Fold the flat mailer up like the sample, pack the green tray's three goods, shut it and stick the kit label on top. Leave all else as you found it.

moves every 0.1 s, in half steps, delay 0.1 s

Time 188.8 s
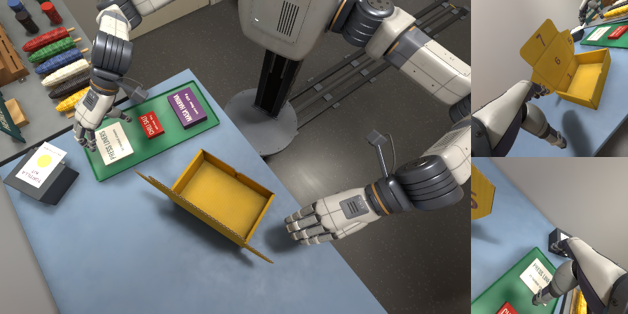C569 R423650325496600499427497431096t515488623i521606624m504606625r488607622l473602604e422636416 L551637269484599495593517531096t515512623i521397625m504393625r487393622l472398603e646611324

R461514511500536494500
R470544508502528496500
R480572505503520497500
R489572502501510499500 L500500500
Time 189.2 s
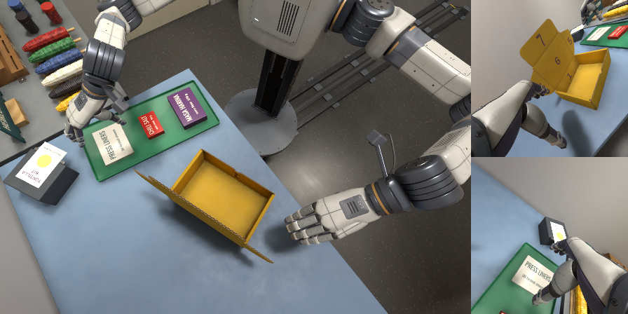C569 R417658326500600500415500448096t515488623i521606624m504606625r488607622l473602604e423638416 L551637269484599495593517531096t515512623i521397625m504393625r487393622l472398603e646611324

R496550501
R500524500
hold
hold
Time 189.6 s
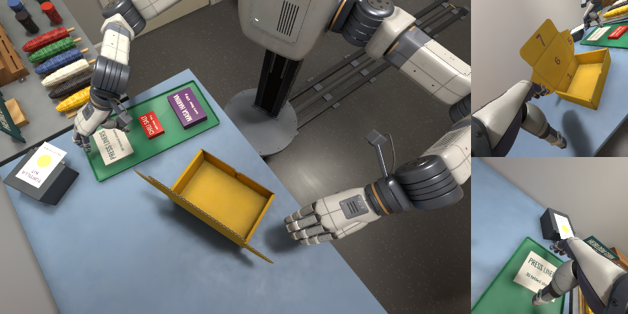C569 R416665326500600500414500449096t515488623i521606624m504606625r488607622l473602604e423641418 L551636269484599495593517531096t515512623i521397625m504393625r487393622l472398603e646611324

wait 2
R501498501
L501496501
R500498503 L503496503
R500498503
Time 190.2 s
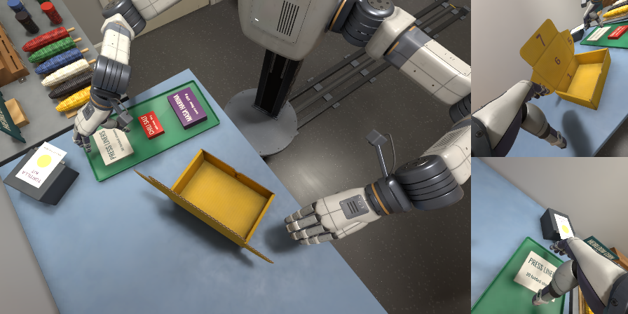C569 R417665326500600500414500449096t515488623i521606624m504606625r488607622l473602603e423641418 L551636269484599495593517531096t515512623i521397625m504393625r487393622l472398603e646610324

hold
hold
hold
Lt507496501i501494498m500499500
Lt535475501i502486494m500491498r500496499l500499500
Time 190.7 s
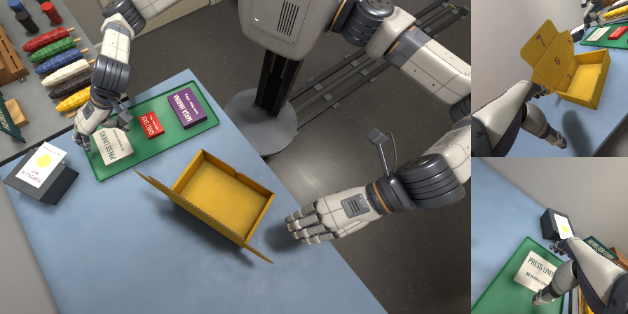C569 R417664327500600500414500449096t515488623i521606624m504606625r488607622l472602603e423641418 L551636270484599495593517531096t515512623i521397625m504393625r487393622l472398603e647610324

Lt557445488i504471483m500477494r499485494l497495497
Lt553419468i505466475m500463484r497477489l493488491
Lt516410453i504474480m500469484r496473484l490482484
Lt488433460m500480487r496477483l490482483
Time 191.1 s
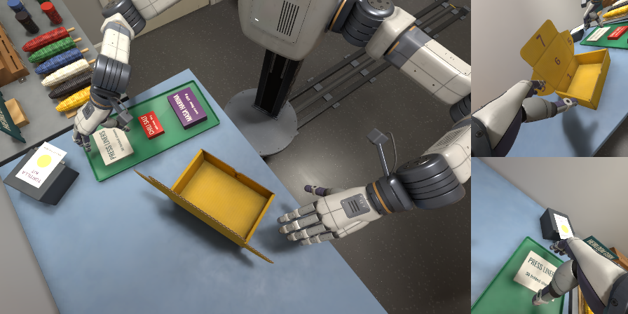C569 R417664327500600500414500449096t515488623i521606624m504606625r488607622l472603603e423641418 L551636270484599495593517531069t578450606i525368609m504364616r485375614l468392600e647610324

Lt478463478m500489490r498486487l494489489
Lt489488493m500493493r499493492
Lt492495498i500499498r500496496l499499498
R499506501 Li500499498l499498498
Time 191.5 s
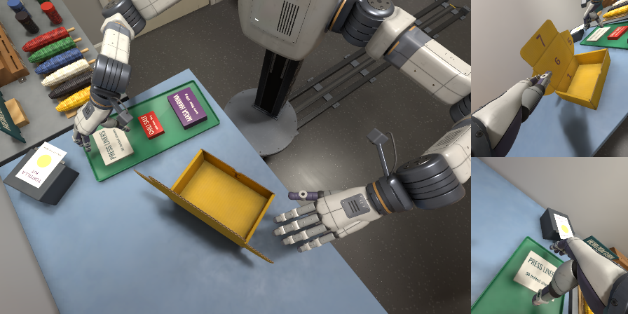C569 R417664327500600500414500449096t515488623i521606624m504606625r488607622l472603603e423641418 L551636270484599495593517531030t560398575i527359600m504347602r482356598l461378586e647610324

R497514503 Li500498497r500499499
R491530505 Ll500499498
R487548509 Ll500500499
R485556511 Ll500501501
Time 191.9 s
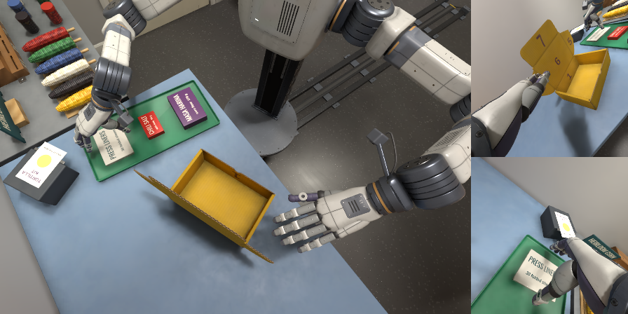C569 R415670328500600500414500449096t515488623i521606624m504606625r488607622l472603603e423644420 L551636270484599495593517531030t556396575i527357597m504347602r483355597l460377585e647610324

R488552508e498514521
R493540504
R499528501t500502501i500499500m500499500r500499500l500499501
R500516500t500510502i500488501m500488500r500488500l500490505
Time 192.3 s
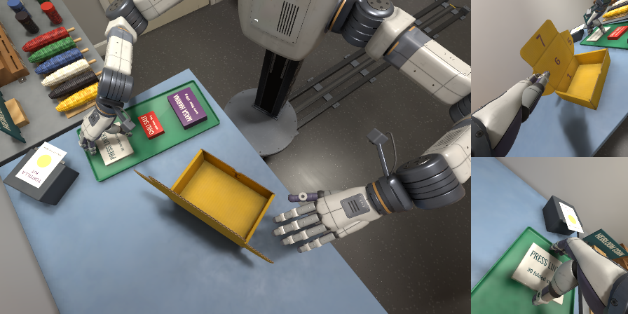C569 R414678329500600500414500449096t515488623i521605624m504606625r488607622l472603603e423646423 L551636270484599495593517531030t556396575i527357597m504347602r483355597l460377585e647611324

R500508500i500488501
R500504500i500493501m500488500r500489500
Rt500499500i500501500m501500500r500496500
Rt500506501i500498500m500501500r500501500
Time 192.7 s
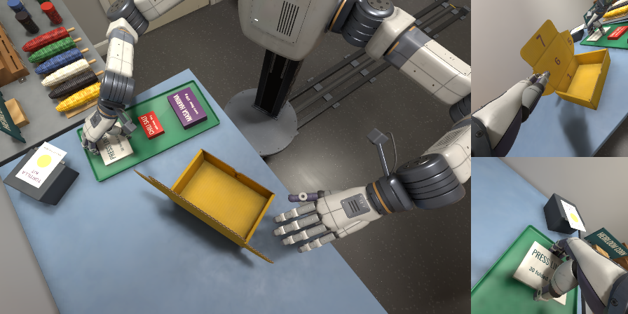C569 R414679329500600500414500449089t515493624i521597625m504596625r488595622l472593608e423647423 L551636270484599495593517531030t556396575i527357597m504347602r483355597l460377585e647611324

Rt500511502i500495501m501500500r500501500
Rt500514502i500493501m500497500r500499500
hold
Ri499492501m500496500l500499500
R500498500r500497500
R500490500
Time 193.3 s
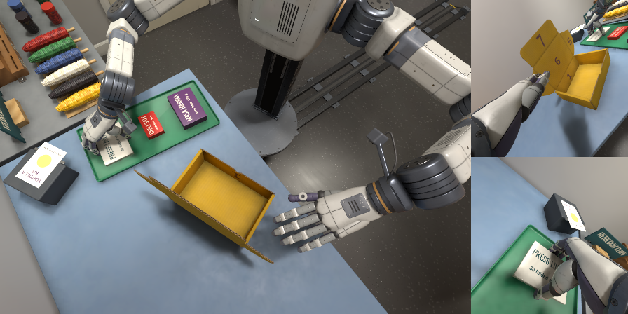C569 R414679329500600500414500449085t515496625i521596626m504596625r488596622l472593608e423647423 L551636270484599495593517531030t556396575i527357597m504347602r483355597l460377585e647611324

R500478500i500493501
R501456499
R507438496500498500500
R524428491500490500500
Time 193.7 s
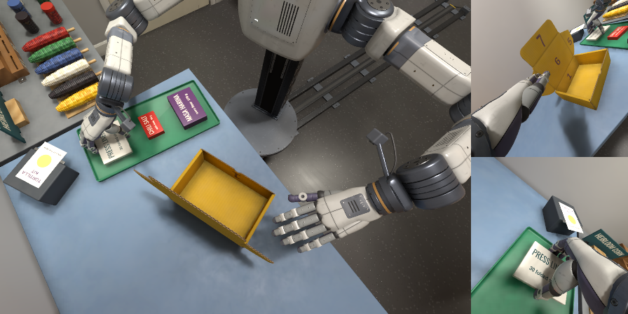C569 R414674329500600500414500449085t515496625i521595626m504596625r487595622l473592608e423644422 L551636270484599495593517531030t556396575i527357597m504347602r483355597l460377585e647611324

R546430485500480500500 L500500500
R566438478500470500500
R579446471500464500500
R585450469500462500500e507478466
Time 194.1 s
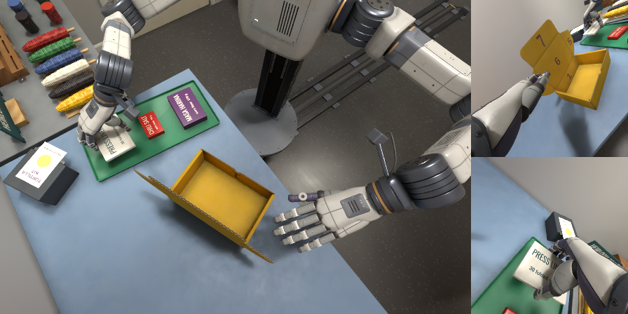C569 R424661325500600500423500436085t515496625i521595626m504596625r487595622l473592608e423640417 L551636270484599495593517531030t556396575i527357597m504347602r483355597l460377585e647611324

R588452469500462500500
R591456469500464500500
R594464466501470499500 L500500500
R598476462501482499500
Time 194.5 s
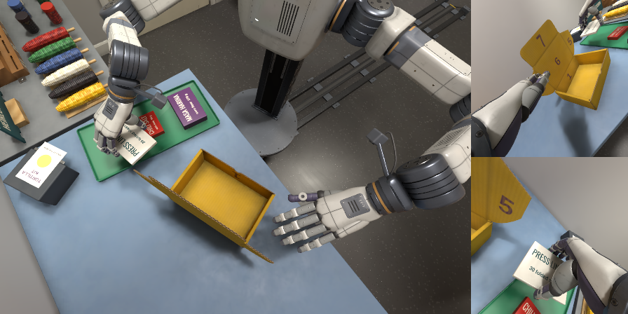C569 R442651319499600500442500419085t515496625i521595626m504596625r487595622l473592608e426636408 L551636270484599495593517531030t556396575i527357597m504347602r483355597l460377585e647611324

R601488459499492499500
R602498461
R604500460500498500500e551490432
R601500454e556488433
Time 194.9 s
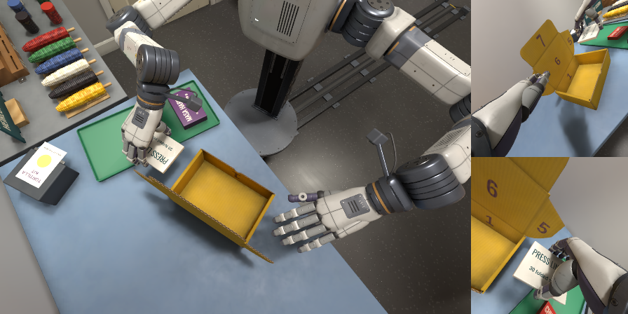C569 R462649312500600500446500416085t515496625i521595626m504596625r487595622l473592608e436636395 L551636270484599495593517531030t556396575i527357597m504347602r483355597l460377585e646611324

R597500447500500500500e556470433
R595502444e558464436
R592500441e565466438
R591502439
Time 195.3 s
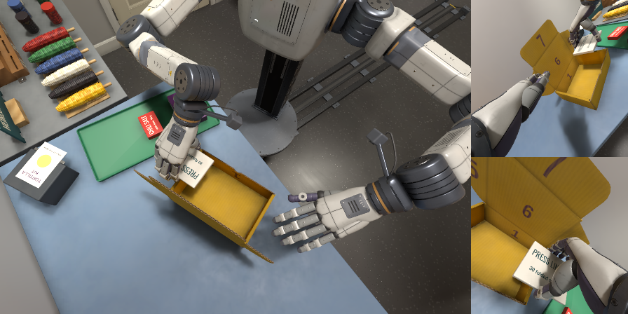C569 R481649301500600500447500415085t515496625i521595626m504596625r487595622l473592608e448629382 L551636270484599495593517531030t556396575i527357597m504347602r483355597l460377585e646611324

R589504438e579476444
R585512442e572464454
R570520449e555454466
R541528468e529462482
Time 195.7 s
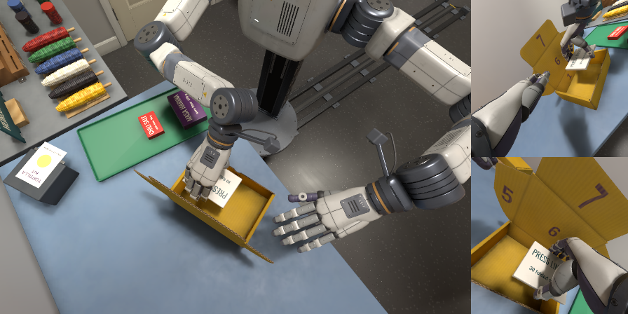C569 R497650290500600501447501415085t515496625i521595626m504596625r487595622l473592608e460625374 L551636270484599495593517531030t556396575i527357597m504347602r483355597l460377585e646611324

R512528486t499511501r500497500e504478496
R497518497e494488500
Re496496501 Le499498501
hold
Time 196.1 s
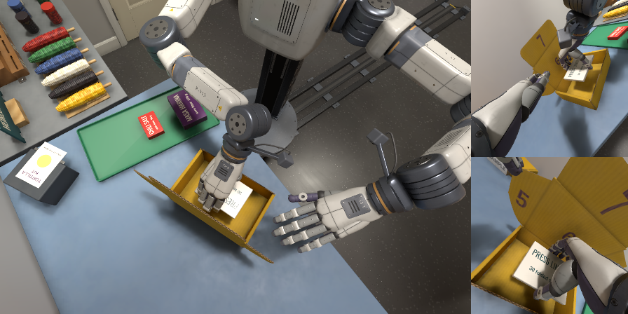C569 R502655286500600500447500415085t515496624i521595626m504596625r487595621l473592608e463620371 L551636270484599495593517531030t556396575i527357597m504347602r483355597l460377585e647610324

hold
hold
hold
hold
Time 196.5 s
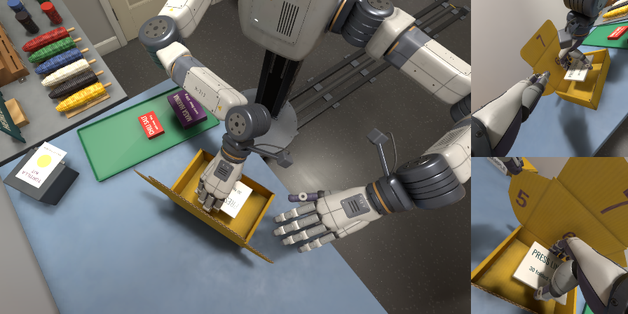C569 R502655286500600500447500415085t515495624i521595626m504596625r487595621l473592608e463620371 L551636270484599495593517531030t556396575i527357597m504347602r483355597l460377585e647610324

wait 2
R499512501
R499526501e493498504
R499548501e491492502
R497562500500502500500e496500501
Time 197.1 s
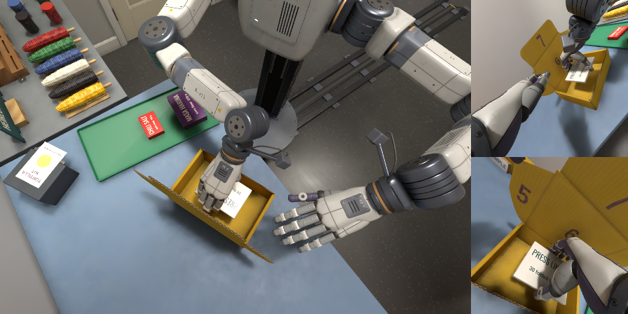C569 R502660286500600500447500415085t515495624i521595626m504596625r487595621l473592608e462619372 L551636270484599495593517531030t556396575i527357597m504347602r483355597l460377585e647610324

R496576501
R497576500
R499568501
R500548500
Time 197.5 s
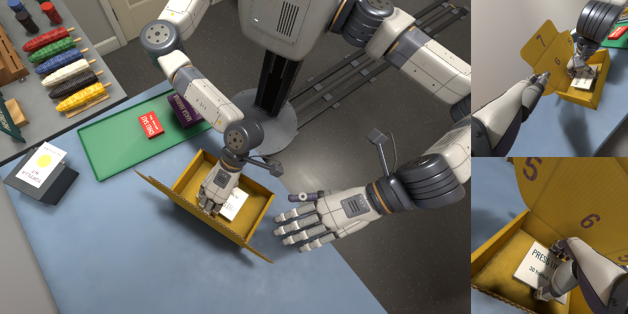C569 R501675286500600500446500416085t515495624i521595626m504596625r487595621l473592608e462625373 L551636270484599495593517531030t556396575i527357597m504347602r483355597l460377585e647610324

R500528500
R500516500
hold
R500502500t500508501i500496500m499498500
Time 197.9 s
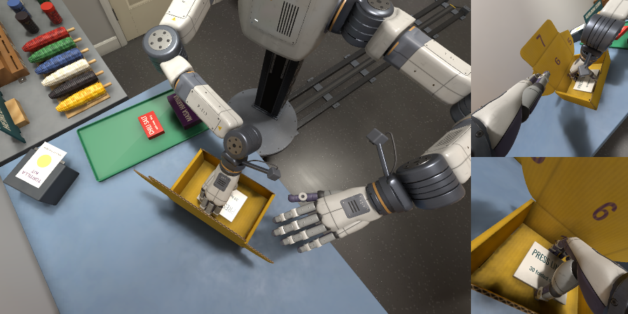C569 R501679286500600500446500416085t515495624i521595626m504596625r487595621l473592608e462628373 L551636270484599495593517531030t556396575i527357597m504347602r483355597l460377585e647610324

R500502500t500503500i500499500m500499500r500499500
Rt500499500i500501500m500501500r500501500l500501500
R500502500t500497500i500503500m501504500r500504500l501501500
Rt500496500i500502501m500506500r500505500l500503499
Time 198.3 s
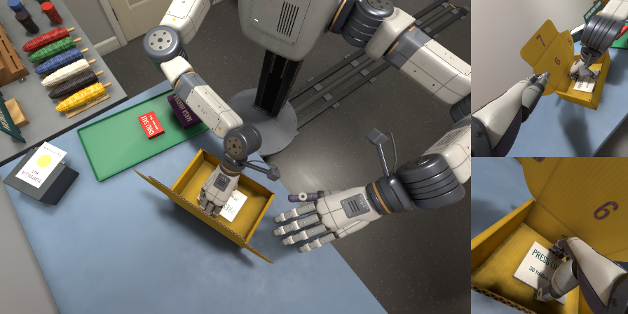C569 R501680286500600500446500416089t515493624i521597625m504597625r487596621l473593608e462628373 L551636270484599495593517531030t556396575i527357597m504347602r483355597l460377585e647610324

Rt500495499i500507499m500508500r500509500l500510495
Rt500497499m500505500l500508496
Rt500499500l499508496
R500492500i500502500r500501500
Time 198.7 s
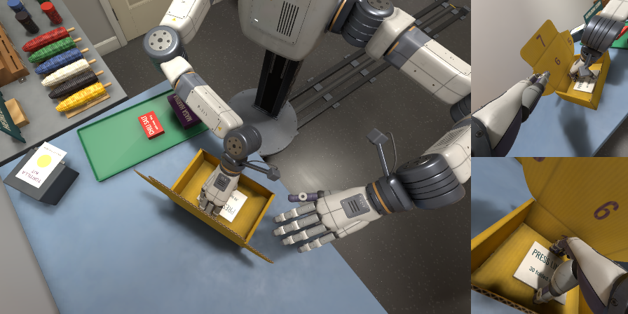C569 R501680286500600500446500416096t515489623i521603625m504604625r487605621l473600604e462628373 L551636270484599495593517531030t556396575i527357597m504347602r483355597l460377585e647610324

R500478500
R500458500
R500444500e497464494
R500426500
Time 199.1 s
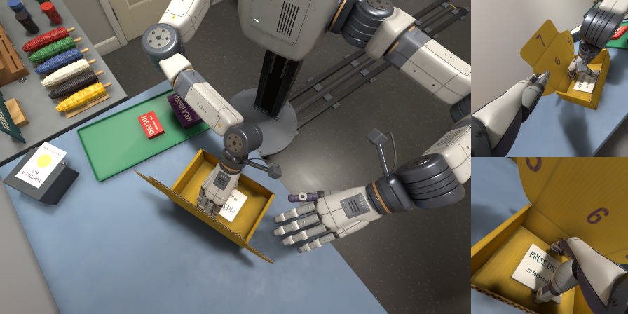C569 R501673286500600500446500416096t515489623i521604625m504604625r487605621l472604603e462624372 L551636270484599495593517531030t556396575i527357597m504347602r483355597l460377585e647610324

R500408503
R485404513t500499500i500502500m500502500r500502500l500501499e480438505
R460416531
R435444548t500499500
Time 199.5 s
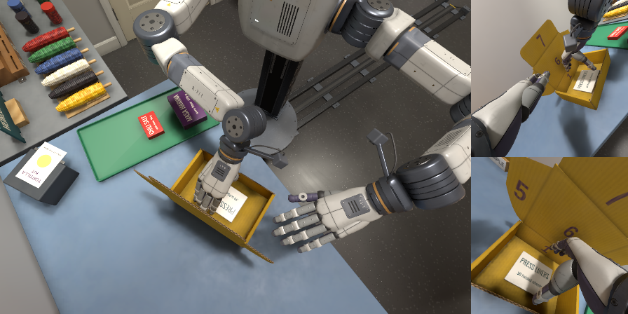C569 R498655289500600500446500416096t515488623i521605624m504605625r487607621l472602603e457613374 L551636270484599495593517531030t556396575i527357597m504347602r483355597l460377585e646610324

R418472558
R409488564
R408494565e415500567
R413494565500502500500e422496571
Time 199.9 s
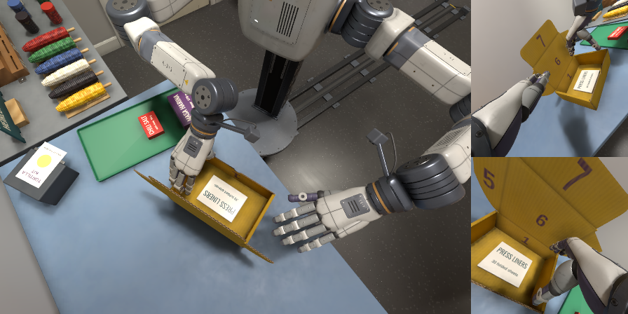C569 R481651301500600500446500416096t515488623i521605625m504606625r487607621l473602604e440613385 L551636270484599495593517531030t556396575i527357597m504347602r483355597l460377585e647610324

R416494568e428496576
R433498580500508500500
R457498593501516499500
R484500604503524500500
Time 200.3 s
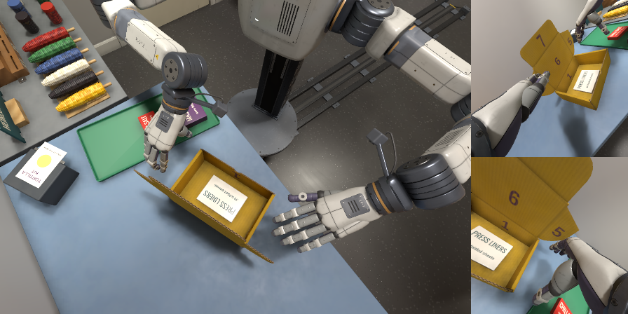C569 R468650314500600499443499418096t515488623i521605625m504606625r487607621l473602604e430613397 L551636270484599495593517531030t556396575i527357597m504347602r483355597l460377585e647610324

R502500609503528500500
R512500611501528501500e477494534
R513500610501530501500e481468533
R513502610503530500500e483440535
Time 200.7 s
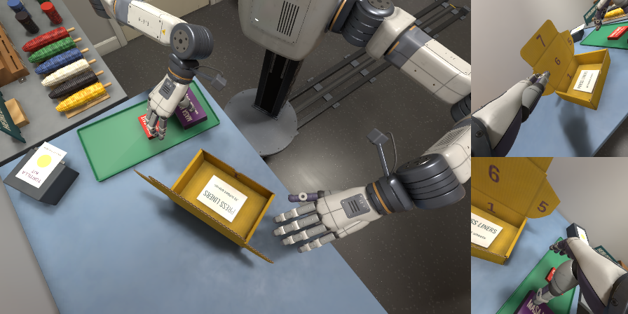C569 R468650339500600499427499432096t515488623i521605625m504606625r487607621l473602604e422611408 L551636270484599495593517531030t556396575i527357597m504347602r483355597l460377585e647610324

R515502608501530499500e490420534
R514514601501528499500e496428528
R510534585503524500500e498448518
R507548558503516500500e504466504
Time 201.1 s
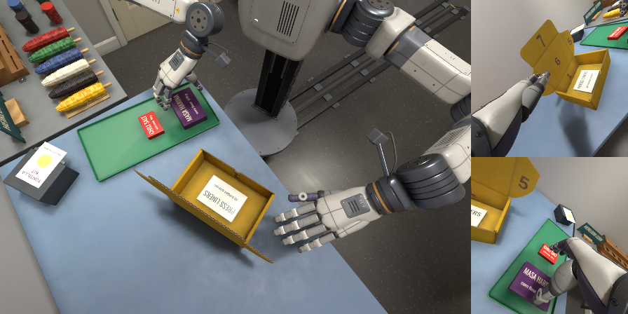C569 R471653359500600499416500447096t515488623i521605625m504606625r487607621l473602604e420599414 L551636270484599495593517531030t556396575i527357597m504347602r483355597l460377585e647610324

R503546527e506474497
R501530507e509478495
R501514499
hold
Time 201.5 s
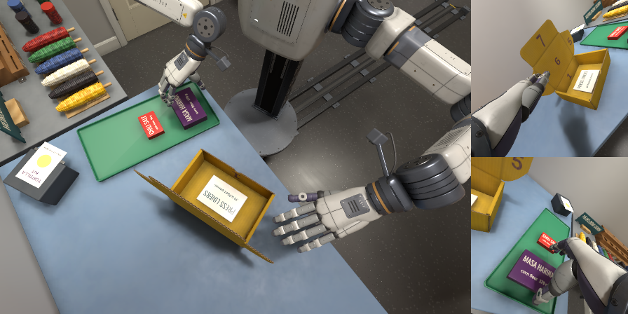C569 R471660362500600500414500449096t515488623i521605625m504606625r487607621l473602604e421595414 L551636270484599495593517531030t556396575i527357597m504347602r483355597l460377585e647610324

hold
hold
R497510500
R496526498
R494546497
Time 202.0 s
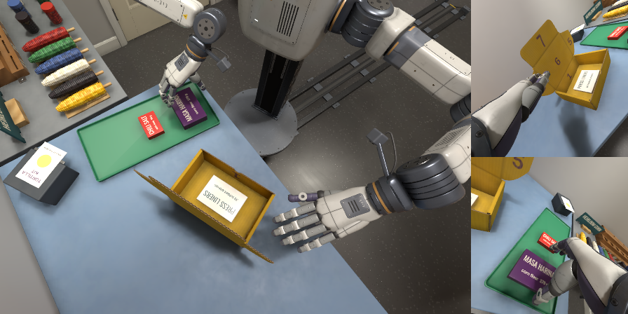C569 R471661362500600500414500449096t515488623i521605625m504606625r487607621l473602604e421596414 L551636270484599495593517531030t556396575i527357597m504347602r483355597l460377585e647610324

R494562497
R497562497
R499554499
R500538500e502516490
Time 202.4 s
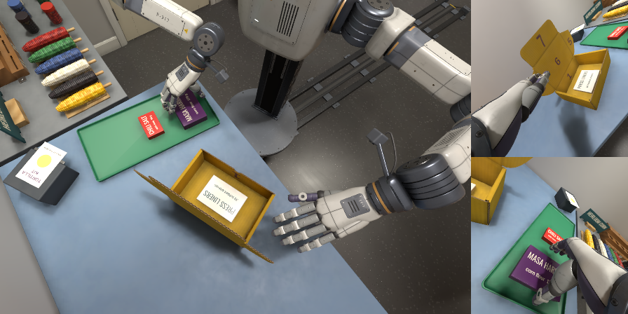C569 R470671362500600500414500449096t515488623i521605625m504606625r487607621l473602604e421602412 L551636270484599495593517531030t556396575i527357597m504347602r483355597l460377585e647610324

R500526500t500510501i500494501m500494500r500494500l500494503
R500514500t500516501i500488501m500488500r500488500l500489505
Rt500515501r500488500l500489505
R500502500t500507500i500501499m500488500r500488500l499495502
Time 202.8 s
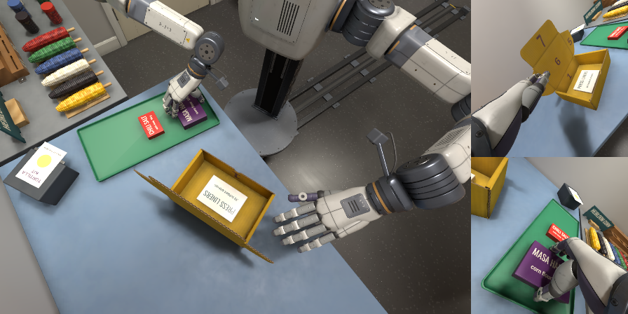C569 R470677362500600500414500449084t515498624i521596627m504598625r487599621l473593608e421605410 L551636270484599495593517531030t556396575i527357597m504347602r483355597l460377585e647610324

Rt500503501m500501500r500497500l499504499
Rt500508501i500500501m500501500
Rt499514501i500496501m500501500
Rm500498500r501498500
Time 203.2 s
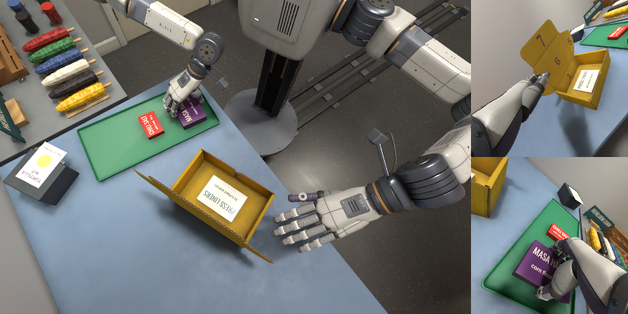C569 R470677362500600500414500449083t516500624i521598626m504597625r487596621l472594607e421605410 L551636270484599495593517531030t556396575i527357597m504347602r483355597l460377585e647610324

Ri500496501m500496500
Rt500511501i500495501m500495500r501496501l500499500
R500494500
R500486500m500496500
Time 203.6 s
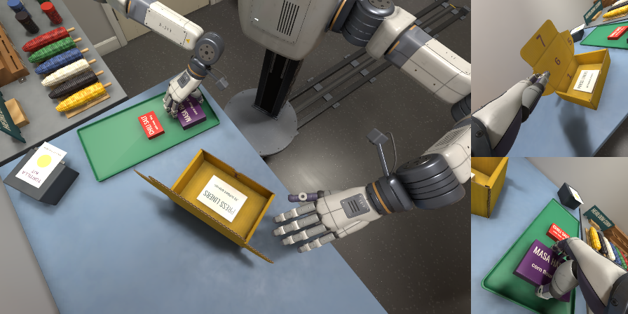C569 R470677362500600500414500449081t516501625i521597626m504596625r487596622l472594607e421605411 L551636270484599495593517531030t556396575i527357597m504347602r483355597l460377585e647610324

R499468499r500497500
R499448496500498500500
R492432485500490500500
R483428472500478500500
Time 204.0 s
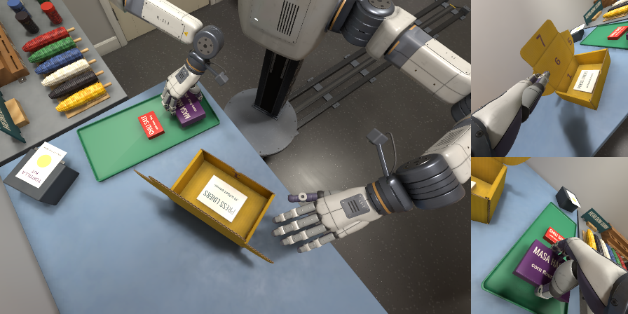C569 R470668361500600500415500447081t516501625i521597626m504596625r487596621l472594607e421600413 L551636270484599495593517531030t556396575i527357597m504347602r483355597l460377585e647610324

R472432458500468500500e489460548
R468440450500464500500e489468548
R468448448500462500500e491476543
R470450446499462501500
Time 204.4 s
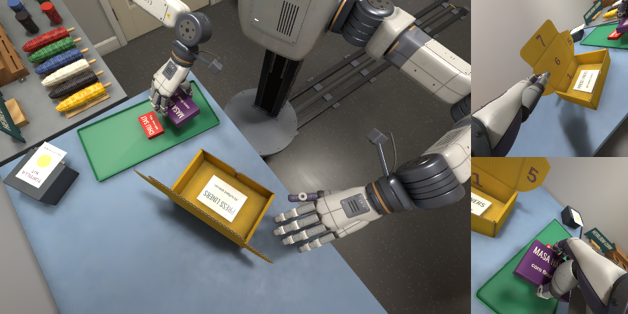C569 R464656351500600501430501429081t516501625i521597626m504596625r487596621l472594607e418594422 L551636270484599495593517531030t556396575i527357597m504347602r483355597l460377585e647610324

R476456435499466501500
R493466418500472500500
R509478400500482500500
R525490394e535494417
